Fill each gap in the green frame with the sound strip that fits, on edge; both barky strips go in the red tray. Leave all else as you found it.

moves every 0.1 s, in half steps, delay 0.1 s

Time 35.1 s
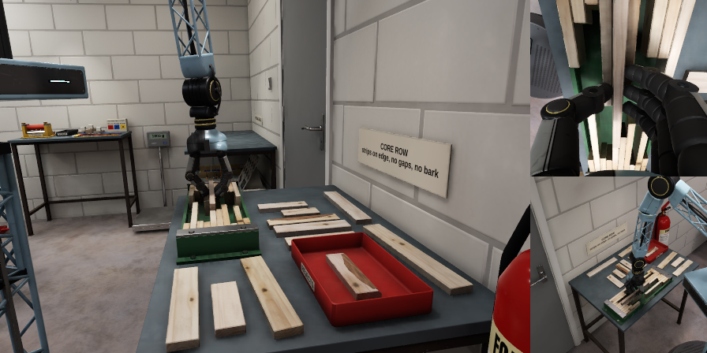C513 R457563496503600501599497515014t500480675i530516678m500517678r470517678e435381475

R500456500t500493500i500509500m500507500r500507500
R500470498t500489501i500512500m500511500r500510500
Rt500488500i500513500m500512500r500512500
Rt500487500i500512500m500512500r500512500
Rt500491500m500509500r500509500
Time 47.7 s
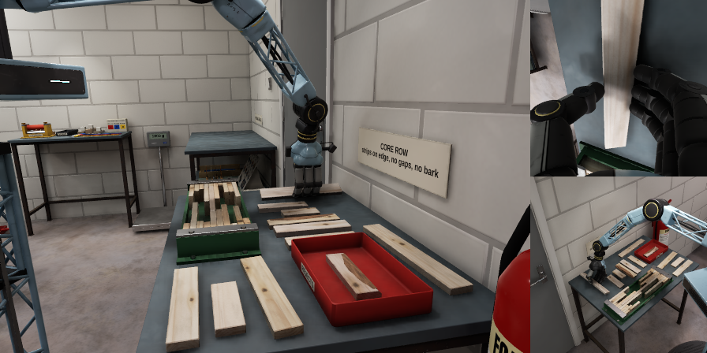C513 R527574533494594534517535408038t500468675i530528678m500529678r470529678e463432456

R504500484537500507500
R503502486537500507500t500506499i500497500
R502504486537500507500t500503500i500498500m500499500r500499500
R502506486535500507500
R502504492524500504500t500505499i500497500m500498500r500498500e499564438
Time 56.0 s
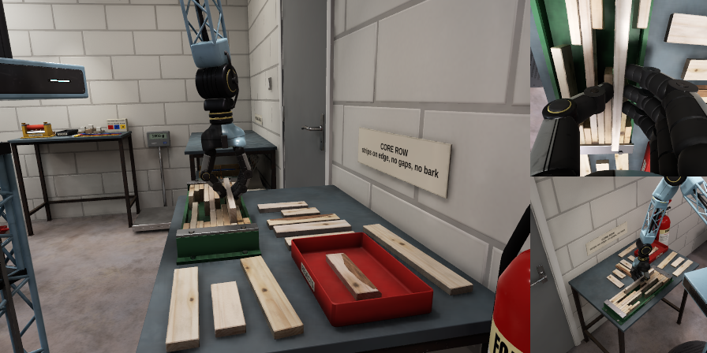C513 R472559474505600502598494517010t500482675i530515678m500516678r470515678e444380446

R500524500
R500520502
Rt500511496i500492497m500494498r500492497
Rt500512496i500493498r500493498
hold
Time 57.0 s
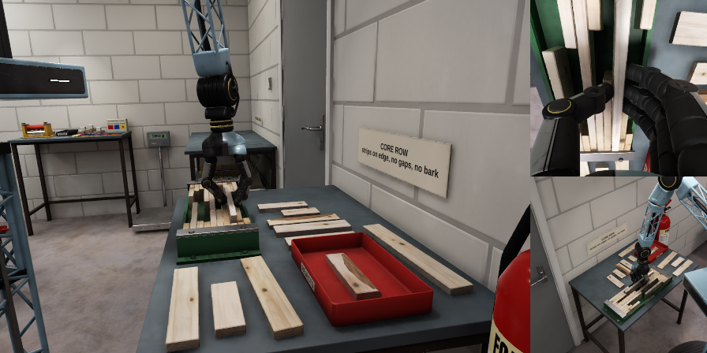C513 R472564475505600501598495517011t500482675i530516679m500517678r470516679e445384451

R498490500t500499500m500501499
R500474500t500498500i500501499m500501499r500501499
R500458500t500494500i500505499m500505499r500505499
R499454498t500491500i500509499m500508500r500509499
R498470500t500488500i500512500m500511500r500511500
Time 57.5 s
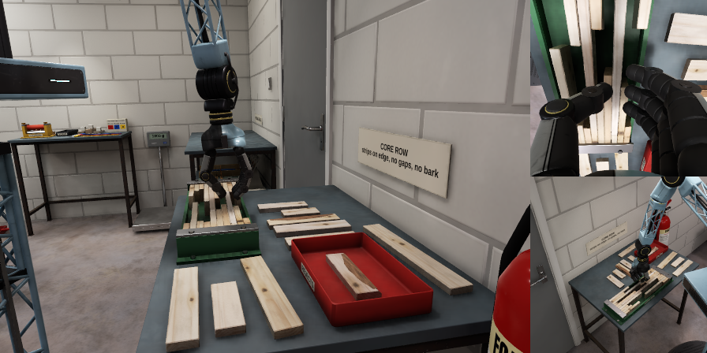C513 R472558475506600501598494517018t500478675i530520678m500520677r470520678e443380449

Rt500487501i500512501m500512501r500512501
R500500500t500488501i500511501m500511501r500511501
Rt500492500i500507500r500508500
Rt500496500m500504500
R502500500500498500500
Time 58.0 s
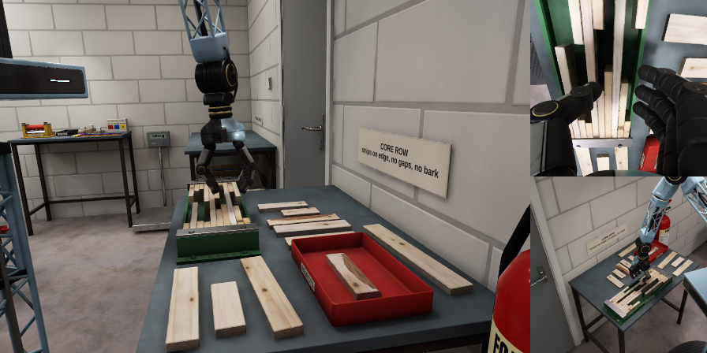C513 R472555475506600501598494517048t500463676i530535678m500535678r470535678e442377446

R521506516500488498500
R543512534500472498500e525532473
R552512540500454498500
R549506533500442498500
R542500529502434499500
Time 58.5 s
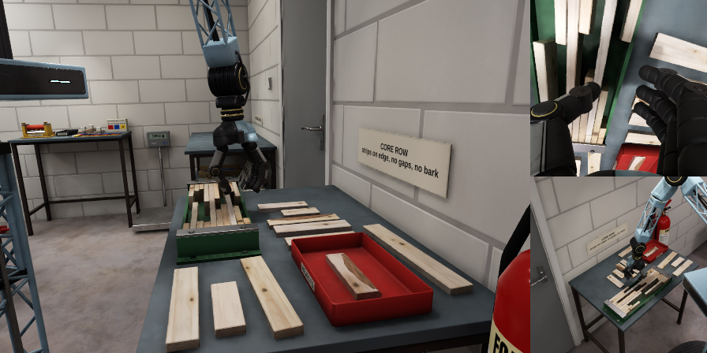C513 R480557481506600502591493540050t500462676i530536678m500536678r470536678e446382441

R540500529502430499500
R541500527503428497500
R539500526503428497500
R539498526504430499500e527558433
R541500527504430499500e527564435
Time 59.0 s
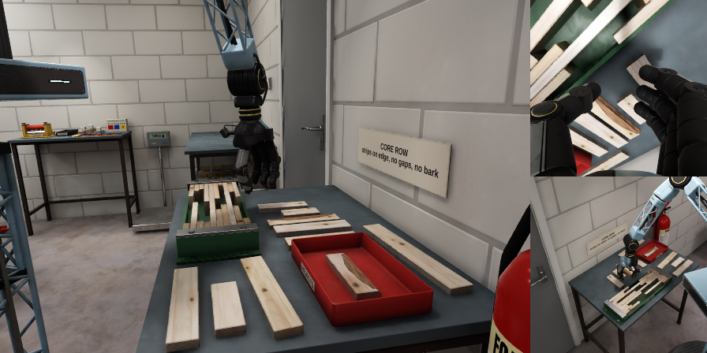C513 R491557488505600507548491587050t500462676i530536678m500536678r470536678e453393426

R543502527504430499500e525566449
R540506531502434499500e523566465
R542520531502446499500
R545536534502460499500
R543546534502474500500
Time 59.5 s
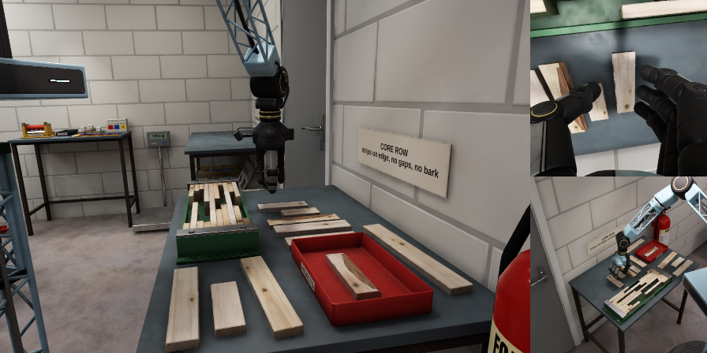C513 R502560496499599511494489599050t500462676i530536678m500536678r470536678e460411414

R539550533500484500500
R524536520
R511514507
hold
hold
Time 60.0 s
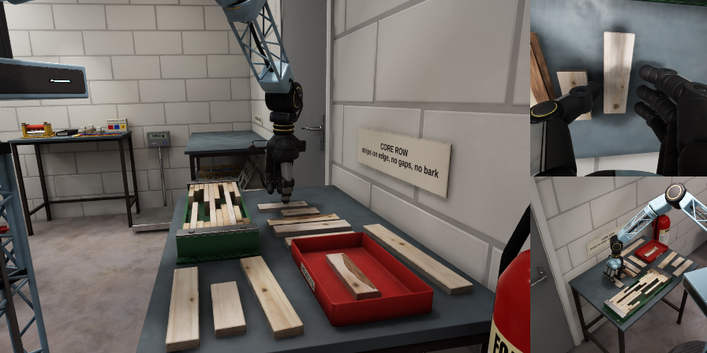C513 R509568501498599511484489598050t500462676i530536678m500536678r470536678e464425418

R498516500
R498530500
R498534500
R500530500
R500524500
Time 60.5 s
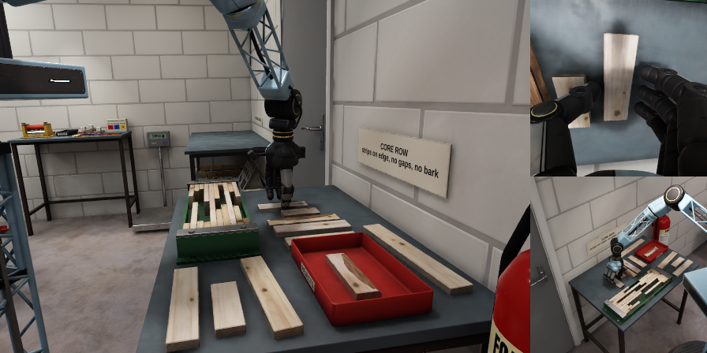C513 R509574501498599511484489598050t500462676i530536678m500536678r470536678e464428420

R500516498e501512496
R500508498e500506494
R500506498502500499500t500499500e501508494
hold
Rt500498501
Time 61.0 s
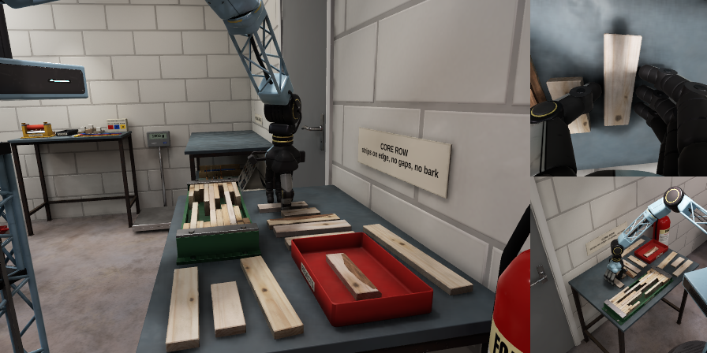C513 R509576501499599511484489598049t500463675i530536678m500536678r470536678e465430420

R500504500t500500501i500498500m500498500r500498500
Rt500504501i500495500m500495500r500495500
R500504500502502500500t500508500i500492500m500491500r500492500
Rt500511500i500490500m500489500r500490500
R500504502500500500500t500512500i500489500m500488500r500489500
Rt500501500i500500499m500499500r500500499
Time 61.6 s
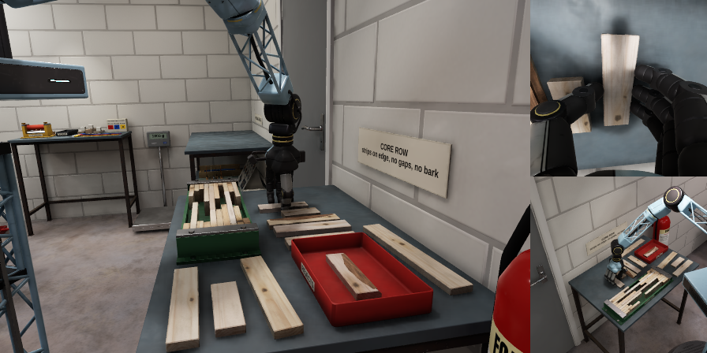C513 R509576501499599511485489598039t500467676i530529679m500529679r470529678e465430420

R498504501498500500500t500504498i500500499m500499498r500500499
R497502503486500498500t500508497i500499499m500498498r500499499
R498498510474500496500t500509497i500497499m500496498
R496494516466500496500i500496499
R496494516464500495500r500497499
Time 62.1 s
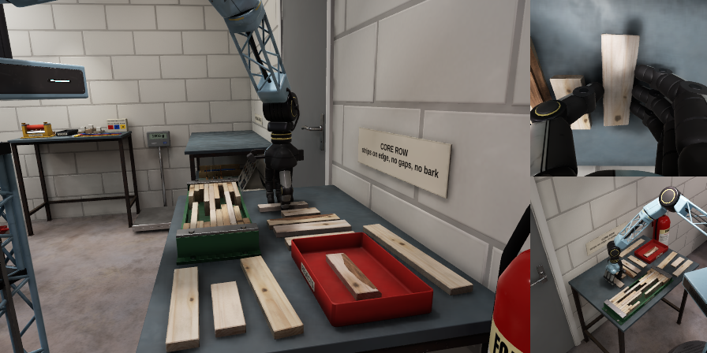C513 R509575502501600498485502599039t500467676i530530678m500529678r470530678e465428429

R496494516462500495500
R496494516463500493500
R496496516463500493500e485518599
R497496514462500495500
R497500514462500495500r500497500
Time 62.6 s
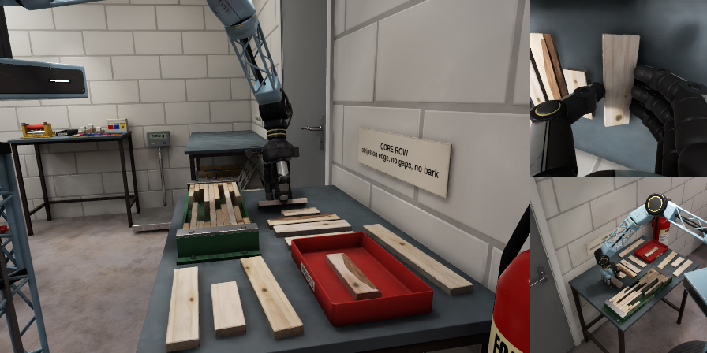C513 R508574505505594467486533593036t500469675i530528678m500528677r470529677e462427455

R498500516463500493500t500504499r500498500
R496502516463498493500t500502500i500498500m500498500r500499500
R497504514462498495500i500499500
R497506514460500494500
R497506514465500493500t500504499i500499500r500499500
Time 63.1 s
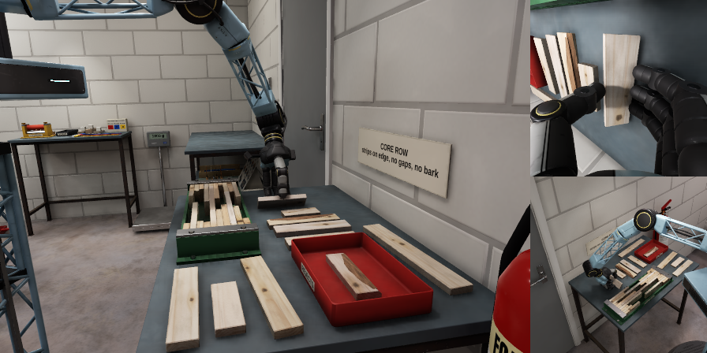C513 R507573509509576436488565575035t500469675i530527677m500527677r470528677e455441483

R498504508477500494500m500498500
Rt500505499i500499500r500499500
Rt500506499i500499500m500498500r500499500
Rt500506499i500498500m500497500
R499504498t500505499
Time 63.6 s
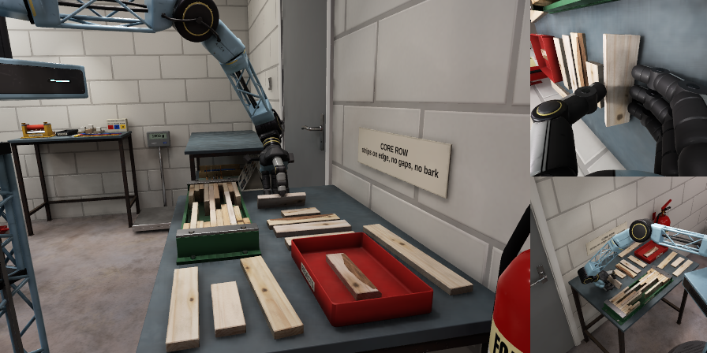C513 R507573510511570429490572569032t500471675i530526677m500526678r470526677e452446489

R498502501508500502500t500501500i500499500m500499500
R499500506517500504500t500499500i500501500m500501500r500501500
R498498510524500504500i500502500r500502500
R497496512528500505500t500500499i500503500m500503500e522458448
R497494514532500506500t500500499r500502500e525456434
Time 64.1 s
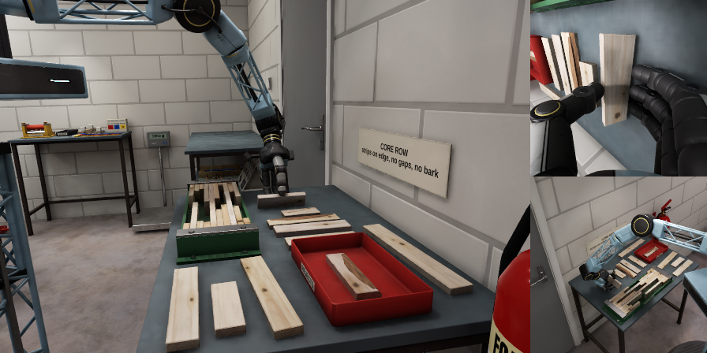C513 R507573511510578438489563577036t500467676i530526678m500526678r470527677e454441485

R498490514535500507500
R498488514538500505500t500503500
R497488512538500505500r500501500
R499482506535500507500t500504500
R500480498533500506500
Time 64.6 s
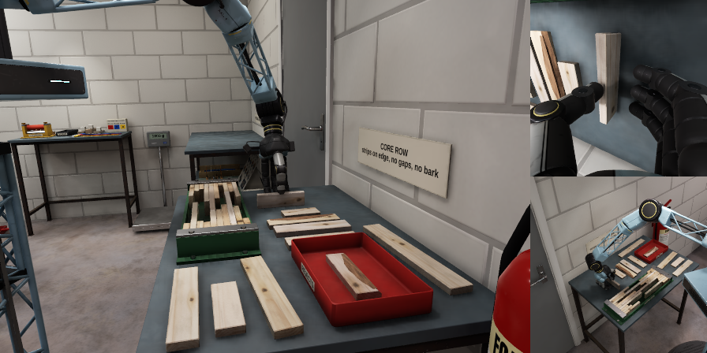C513 R506570516506593464486537592038t500467675i530528678m500528678r470528677e459429468

R503482480535500507500
R505490462539500508500t500500501i500502500m500502500r500501500
R507506456543500509500t500499500m500503500r500502500
R505518464544500507500i500502500e518520362
R503516480530500505500t500498500i500502500
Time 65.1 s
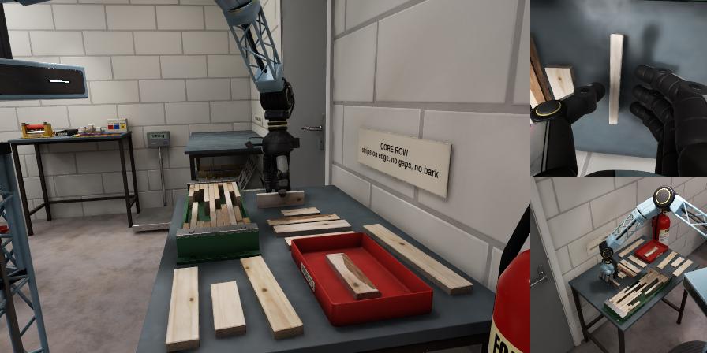C513 R507569510501600496485504599038t500468675i530529678m500530678r470530677e463422441

hold
hold
hold
hold
hold
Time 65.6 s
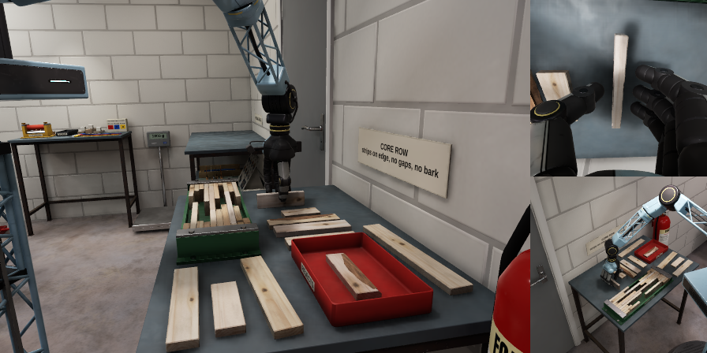C513 R507570508500600505484495599040t500467675i530531678m500531678r470531677e464425429

Rr500500501
R499500498
hold
hold
hold
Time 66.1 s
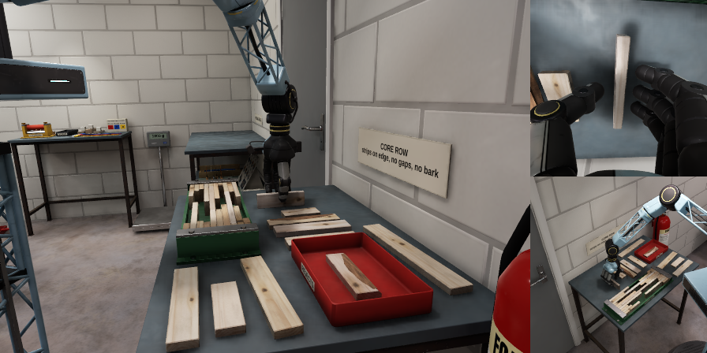C513 R507570508499600505485495599040t500467675i530531678m500531678r470531678e464425429

Rt500502500i500497500m500497500r500496499
Rt500504500i500496500m500495500r500494499
Ri500496500r500495500
Rt500504500i500496500m500496500r500496500
Rt500504500i500496500m500496500r500496500
Ri500496500m500496500r500495500
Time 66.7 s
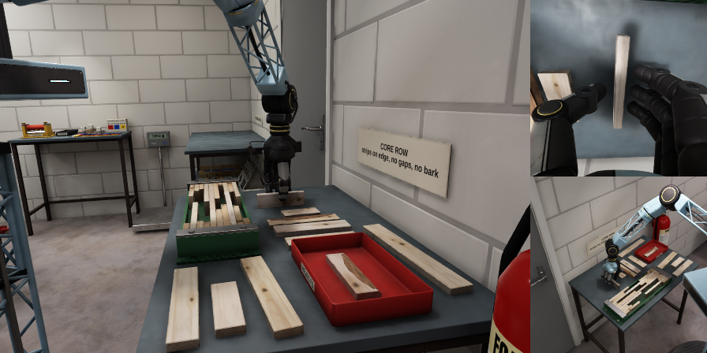C513 R507570508499600505485495599031t500471675i530526678m500526678r470525678e464425429

Rt500504500i500496500m500496500
Ri500496500m500496500r500496500
Rt500503500i500496500m500496500r500496500
Rt500503500i500496500m500496500r500496500
Rt500503500i500496500m500496500r500496500
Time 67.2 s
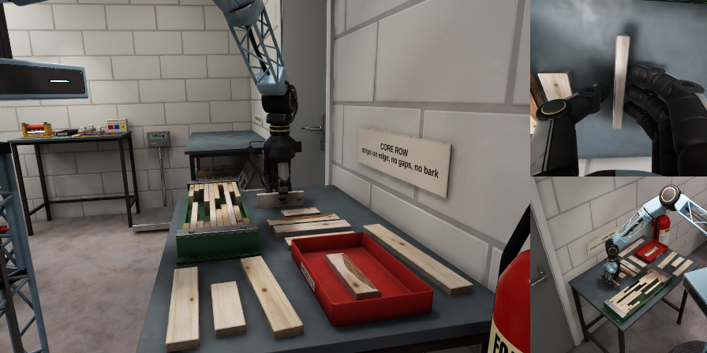C513 R507570508499600505485495599020t500476675i530520678m500520678r470519678e464425429

Rt500503500i500496500m500496500r500495500
Rt500503500i500496500m500496500
Rt500503500i500496500m500496500r500495500
Rt500499500i500496500m500495500r500500501
R500500500t500499500i500501500m500500499r500499500
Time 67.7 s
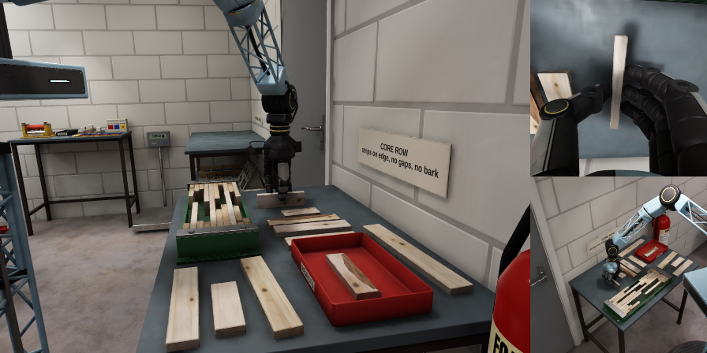C513 R507570508500600505485495599013t500479676i530515678m500515678r470514678e464425429

Rt500505498i500499499m500499499r500497498
Rt500511496i500497498m500497498r500495497
Rt500514495i500494498m500495498r500494497
Rt500512496m500494498
R500492500i500493498
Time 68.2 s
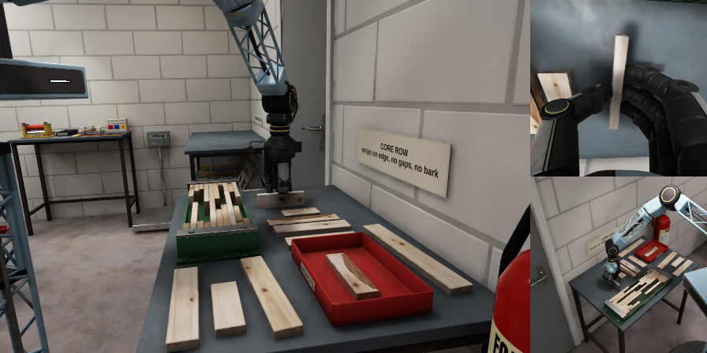C513 R507570508499600505485495599010t500480675i530515678m500514677r470513677e464425429

R500476500r500494498
R498454500500502500500
R495432497500504500500
R487420493500510500500e483438479
R477422486500522500500
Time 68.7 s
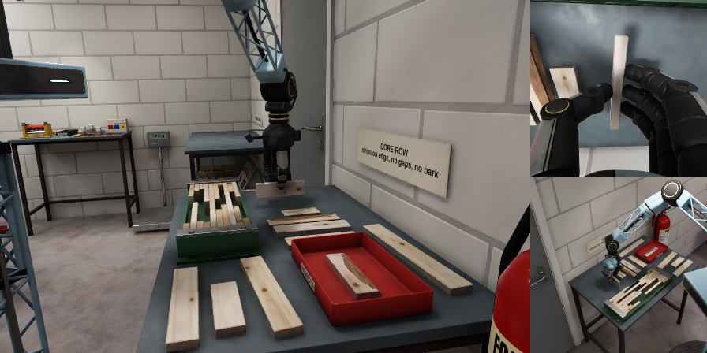C513 R507559508500600505487495599010t500480675i530515678m500514678r470513678e463418428

R466442481500538502500
R458466477501552504500
R453488476501560504500
R451496473501564504500e480452507
R451500475501564504500e479454511
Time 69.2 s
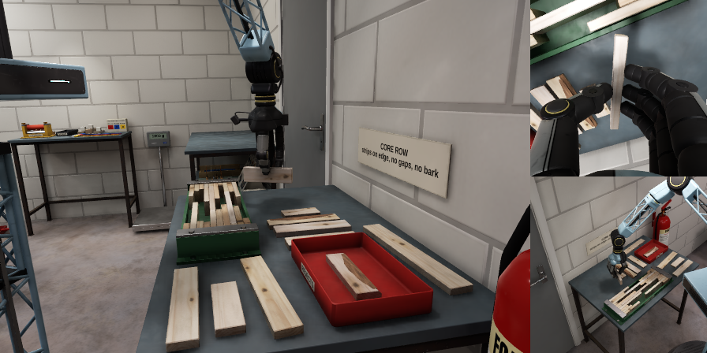C513 R497549502501600506528494596010t500480675i530515678m500514678r470513678e456401426

R453500476501564504500e477454517
R453500476501566502500e474450522
R451498475503566503500e472450530
R451500475503564503500e470450538
R453500476501564502500e468452544
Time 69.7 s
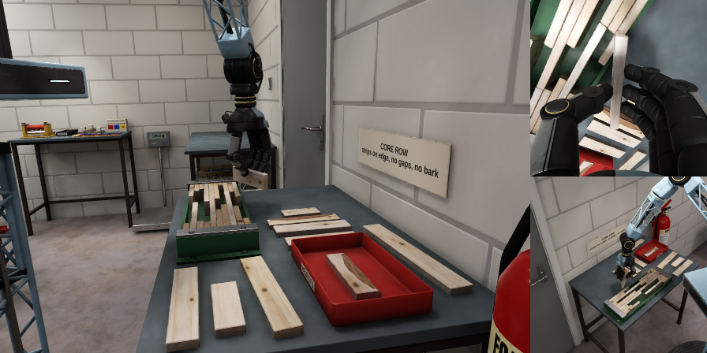C513 R484549496502600508578493563010t500480675i530515678m500514678r470513678e450387431

R456504478501560502500e469460548
R460508479501554502500e473470549
R469516484502540500500e482484547
R478524488500526500500e494498542
R487522493500514500500
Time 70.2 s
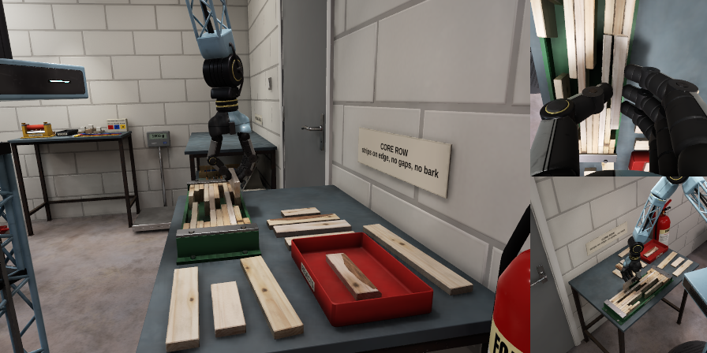C513 R474552491505600508598493521010t500480675i530515678m500514678r470513678e443378444

hold
hold
hold
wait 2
R500500502
hold
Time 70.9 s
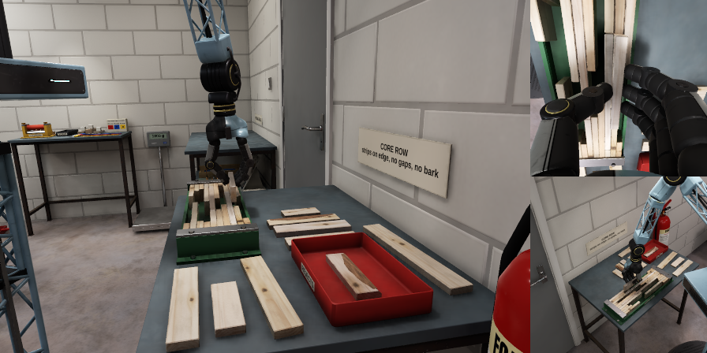C513 R473554491505600508598493517010t500480675i530515678m500514678r470513678e443379447

R500500502
hold
hold
R502502500500498502500
R504504499501496502500
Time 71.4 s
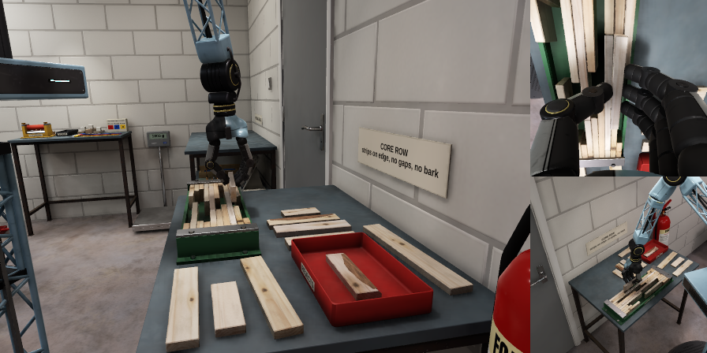C513 R473554491505600508598493517010t500480675i530515678m500514678r470513678e443379448

R504506499
R500508498
R498510500
R500510498
R501510496i500493497r500495498
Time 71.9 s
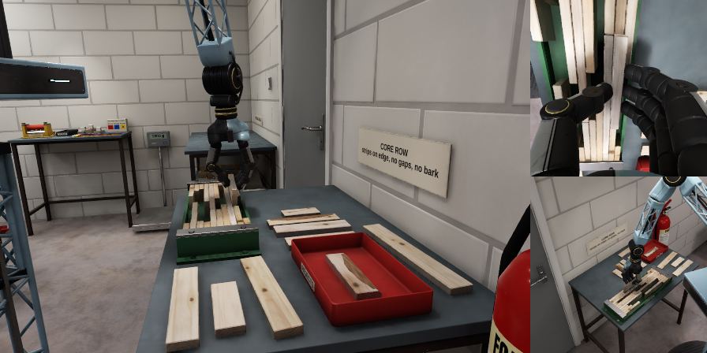C513 R473556491504600509598494519010t500480675i530515678m500514678r470513678e445381446

R501508496498500500500
R500510500494500499500
R499512504492500498500
R499518506492500498500
R499524504494500499500
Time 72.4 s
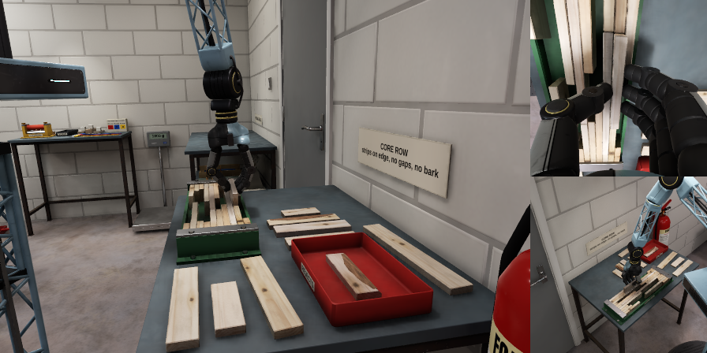C513 R473559491505600505598494519010t500480675i530514677m500514678r470513678e445383451

R500524502
R498520500498498500500
R500512500
R500504500498500500500
hold
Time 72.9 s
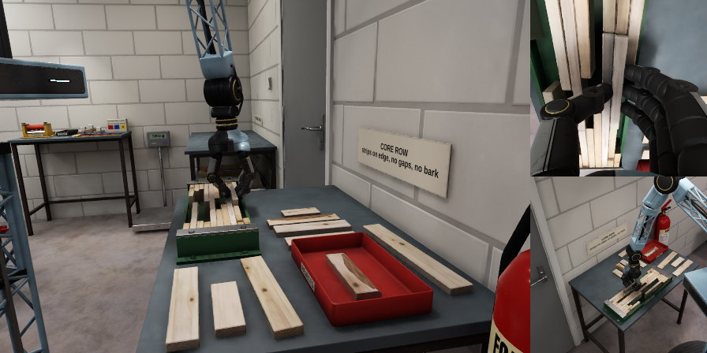C513 R473564491505600502598495519010t500481675i530515677m500514678r470513678e445386457

hold
Rt500508498i500494498m500495499r500496499
R500504500t500503499i500498499m500498499r500499499
Rt500499500i500501500m500501500r500501500
R500502500
R500488500t500499500i500501500m500501500
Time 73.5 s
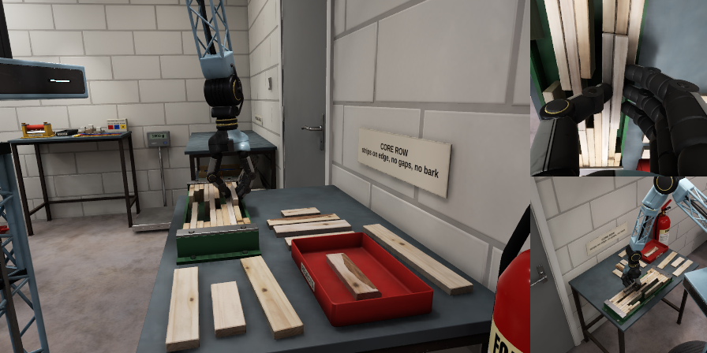C513 R473564491505600502598495519012t500480674i530516678m500516678r470515678e445386458

R500474500t500498500r500501500
R500458498t500497500i500503500m500503500r500503500
R499454498t500492501i500508500m500508500r500509500
R498470500t500489501i500511500m500512500r500513500
R500490500t500487501i500513500m500514500r500514500
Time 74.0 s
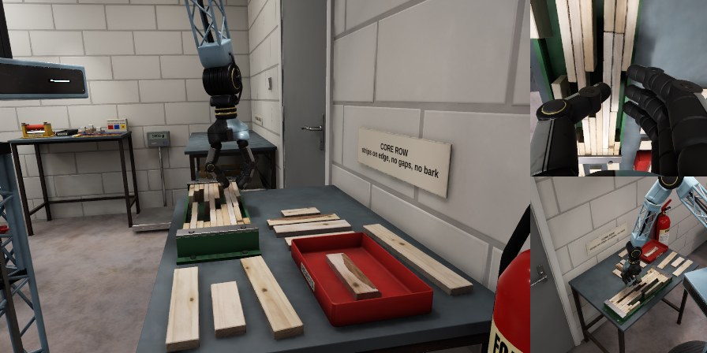C513 R473555491505600502598494519022t500475675i530521678m500521678r470520678e442381454

Rt500487500i500513500m500513500r500513500
Rt500491500m500509500r500509500
Rt500496500
R504500499500502500500
R532506498500516500500
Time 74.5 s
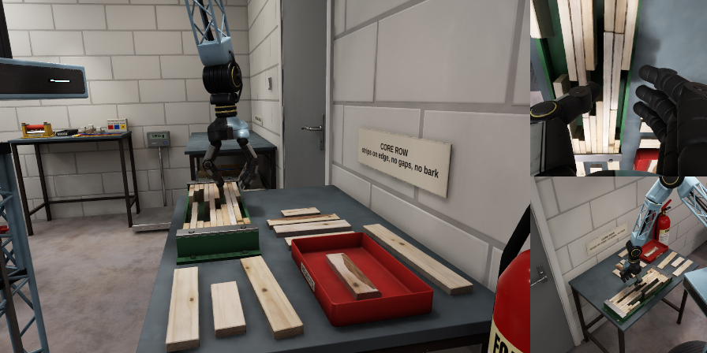C513 R473555491505600502598495519051t500462676i530536678m500535678r470535678e442380453

R557510496500532500500e520526485
R565510496500550500500
R561506497500562498500
R554500499500568498500
R552500499500570498500
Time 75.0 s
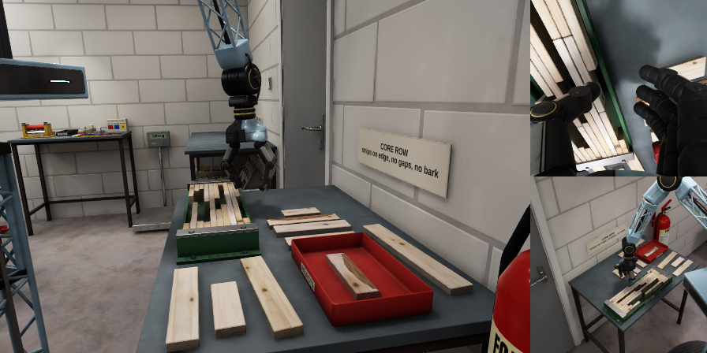C513 R487557490506600500598494479051t500462676i530536678m500536678r470536678e446385452

R552500497498570500500
R550500496498572500500e504518524
R549498500498572500500e505518522
R550500496498570500500
R552502497499568498500
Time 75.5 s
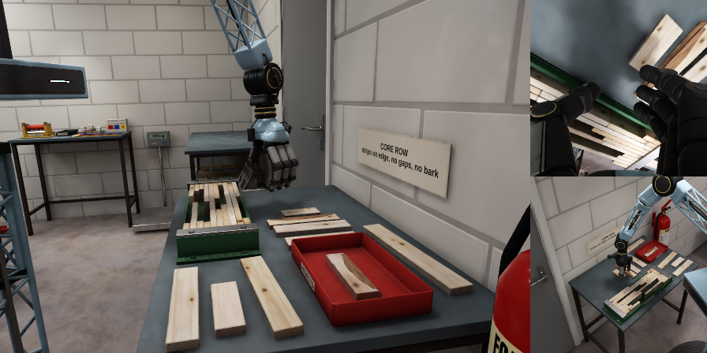C513 R502557489503600495559494420051t500462676i530536678m500536678r470536678e447390459

R552508499500564498500
R555522495500552500500
R557538494500536500500
R553550495498522500500
R546548497499512498500
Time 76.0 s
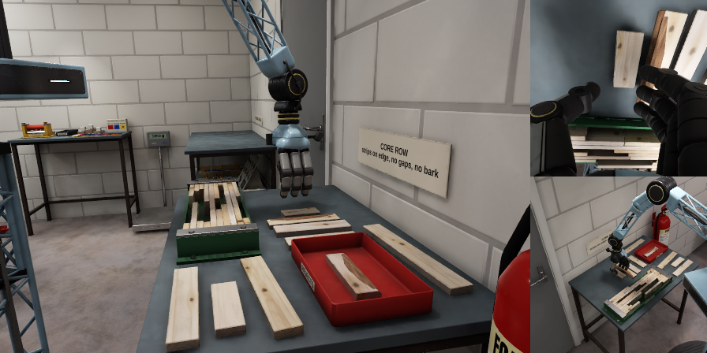C513 R515563488501600494522494403051t500462676i530536678m500536678r470536678e451399463

R529530499500506498500
hold
hold
R498498500
R500504500
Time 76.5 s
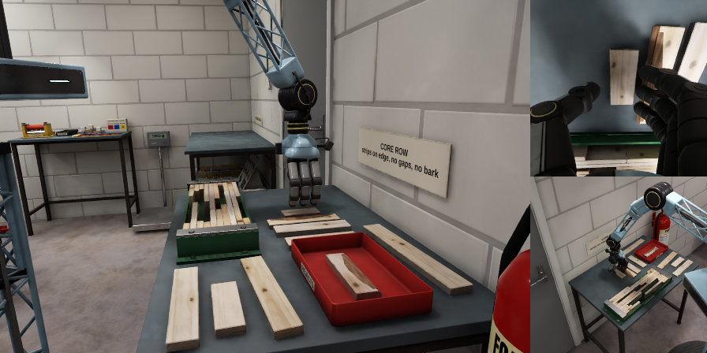C513 R520568488501600494518494402051t500462676i530536678m500536678r470536678e454408464

R500518498
R499532498e509524498
R499536498e511528499
R500528502e506520501
R498512514
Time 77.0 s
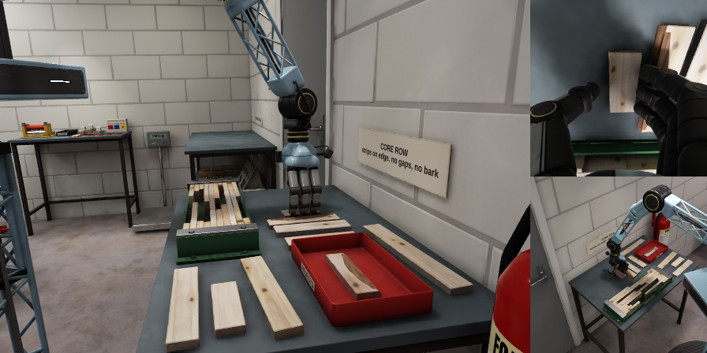C513 R520574488501600494518494402051t500462676i530536678m500536678r470536678e456412464

R493504527
R491504535500498500500
R491504535
R491504537
R491504537i500499500r500498500
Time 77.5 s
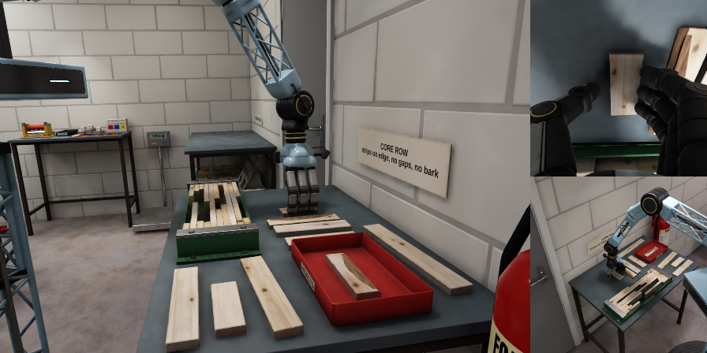C513 R519575495501600493519493402052t500462676i530537678m500537678r470537678e455414468

R493504537
R494504533m500498500
R496504516496500499500r500497500
R500506494492500498500
R501508490i500499500r500497500
